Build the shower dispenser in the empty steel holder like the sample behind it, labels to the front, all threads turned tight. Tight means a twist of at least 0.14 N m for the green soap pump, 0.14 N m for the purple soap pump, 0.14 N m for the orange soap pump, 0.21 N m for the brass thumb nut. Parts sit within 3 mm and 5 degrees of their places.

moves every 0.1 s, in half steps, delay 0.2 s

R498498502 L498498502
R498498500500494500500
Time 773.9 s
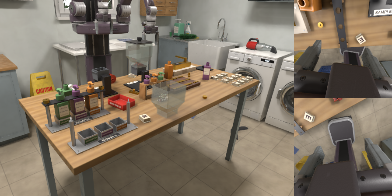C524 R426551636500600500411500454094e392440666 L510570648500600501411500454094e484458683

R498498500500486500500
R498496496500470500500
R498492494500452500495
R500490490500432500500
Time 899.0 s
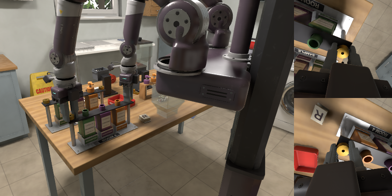C524 R483602466500600500475500403027e504478464 L433602419501600501442501419027e461482406

R502498500500558500500 L502498500500558500500
R502498500500588500500 L502498500500588500500
R502498500500606500500 L502498500500606500500
R502498500500616500500 L502498500500616500500
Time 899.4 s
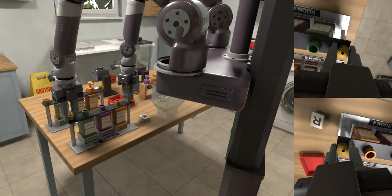C524 R483602466500600500449500414027e504478464 L433602419500600500421500438027e461481407

R502498500500622500500 L502498500500620502500
R502498500500620500500 L502498500500620502500
R502498500500622500500 L504498500500622502500
R502498500498620500500 L504498500498620502500
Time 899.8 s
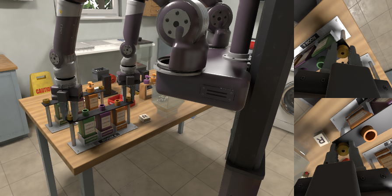C524 R483602466500600500405500469027e504478464 L433602419500600500400500505027e461482406

R502498500498622500500 L504498500498622502500
R502498500500620500500 L504498500500622500500
R502498500500620500500 L504498500500622498500
R502498500500620500500 L504498500498620500500
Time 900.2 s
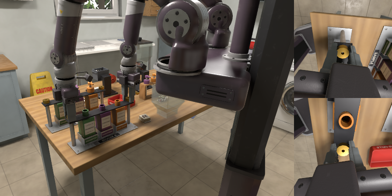C524 R483602466500600500422500562027e504477465 L433602419499600500449500586027e462482407

R502498500500622500500 L504498498498620502500
R502498500500622500500 L504498498498620500500
R502498500498622500500 L504498498498622500500
R502498500498620500500 L504498498498620500500
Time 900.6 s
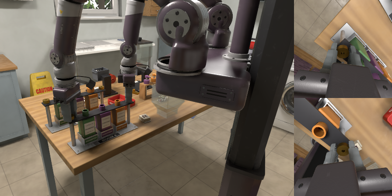C524 R483602466500600500496500600027e503477464 L433602419500600501533500594027e462482407

R502498500500622500500e504502502 L504498498498622502500e498502502
R502498500500622500500 L504498498498622502500
R502498500500620500500 L504498498498620502500
R502498500500618500500 L504498498498618500500
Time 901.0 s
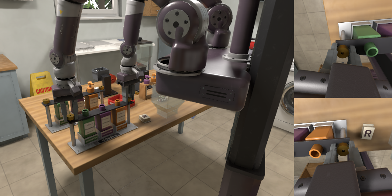C524 R483602466500600500574500567027e503477464 L433602419500600500594500535027e461482407

R502498500500620500500 L504498498498620500500
R502498500500622500500 L502498498500622502500
R502498500500620500500 L502498498500620502500
R502498500500620500500 L502498498500620502500
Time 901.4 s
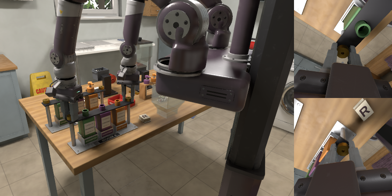C524 R483602466500600500599500487027e503478464 L433602419500600500588500452027e461482407

R502498500500622500500 L502498498498622502500
R502498500500620500500 L502498498498622502500
R502498500500614500500 L502498498500614502500
R502498500500572500500 L502498498500572500500
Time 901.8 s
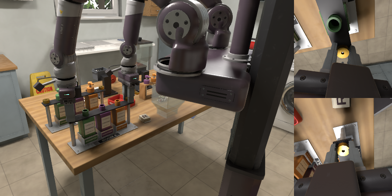C524 R483602466500600500554500416027e503477464 L433602419500600500520500402027e461482407

R502498500500528500500 L502498498500528500500
hold
hold
R502498500500500500511 L502498498500500500511
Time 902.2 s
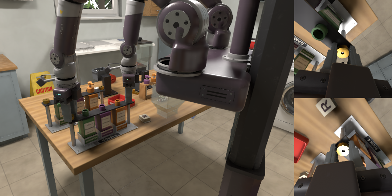C524 R483602466500600500514500401027e503477464 L433602419500600500477500403027e461482407

hold
hold
L502498500
R504498500500496500500 L502498502500494500500
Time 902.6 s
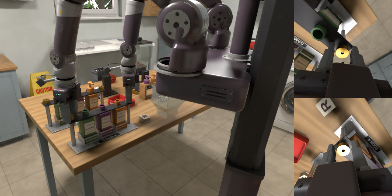C524 R483602466500600500514500401038e503477464 L433602419500600500477500403038e461482406

R504498500500472500500 L502498502500472500500
R502498500500444500500 L502498500500444500500
R502498500500414500500 L502498500500414500500
R502498500500392500500 L502498500500392500500
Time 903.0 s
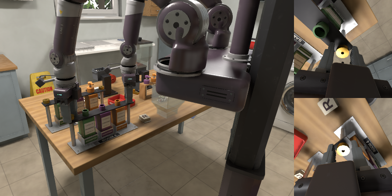C524 R483602466500600500522500402038e503477464 L433602419500600500485500401038e461482406

R502500500500382502500 L504498500500382500500
R502500500500378502500 L504498500500378500500
R504498500500378500500 L502498500500378500500
R504498500500378500500 L502498500500378500500
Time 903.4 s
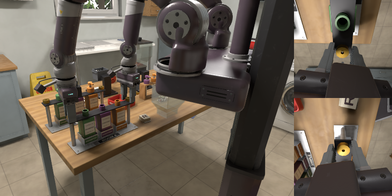C524 R483602466499600500580501441038e503477464 L433602419500600500553500415038e461482407

R502498500500380500500 L502498500502380498500
R502498500500382500500 L502498500502382498500
R502498500500382500500 L502498500500380500500
R502498500500378500500 L502498500500378500500
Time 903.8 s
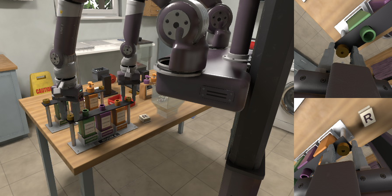C524 R483602466499600500597501524038e503477464 L433602419500600500599500487038e461482407

R502498500502380500500 L502498500500380500500
R502498500502380502500 L502498500500380500500
R502500500500380502500 L504498500502382500500
R502500500500378500500 L504498500502380500500
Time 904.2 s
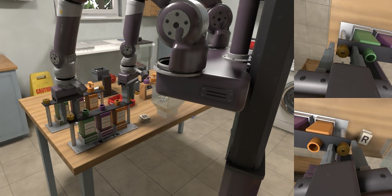C524 R483602466500600500545500590038e504477464 L433602419500600500574500567038e461482407

R502498500500380500500 L502498500502380498500
R502498500500380500500 L502498500500380498500
R502498502502380500500 L502498500500378500500
R502498500502380502500 L502498500500380500500
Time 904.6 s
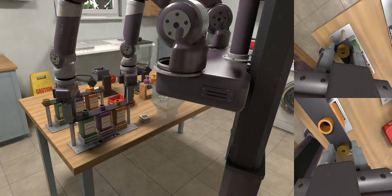C524 R483602466500600499452500587038e504478464 L433602419500600500487500599038e461482407

R504498500500380502500 L502498500502380500500
R504498500500380500500 L502498500502380500500
R502498500502378500500 L504498500500378500500
R502500500502382500500 L502498500500382500500
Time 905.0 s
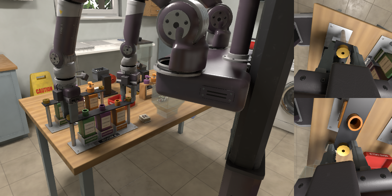C524 R483602466499600500405499530038e504477464 L433602419500600500422500563038e461482407

R502500500500380500500 L502498500500378500500
R502498500500380500500 L502498500500380500500
R502498500500380502500 L502498500502382500500
R502498500500388502500 L502498500502388500500
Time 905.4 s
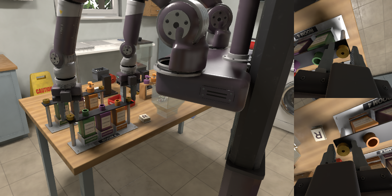C524 R483602466500600500422500438038e504478464 L433602419500600500405500470038e461482407

R502498500500428500500 L502498500500426500500
R502498500500470500481 L502498500500472500481
L502498500500496500500
hold
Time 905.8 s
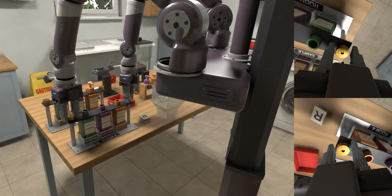C524 R483602466500600500473500404038e504477464 L433602419500600500441500420038e461482406

hold
R502498500500506500500 L502498500500506500500
R502498500500530500500 L502498500500528500500
R502498500500558500500 L502498500500556502500
